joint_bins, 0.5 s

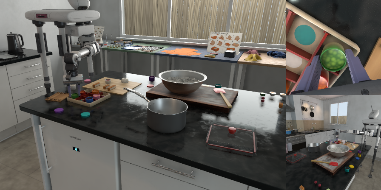R joints 38 99 103 39 75 89 -27, 622 -588 40, 0 0 -100, -75 -67 0, 42. Torso joints 655. Base. Camera 1641 -1589 557, -45 82 -36, 88 48 0

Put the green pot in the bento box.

128 128 128 128 128 128 128 144 128 128 128 128
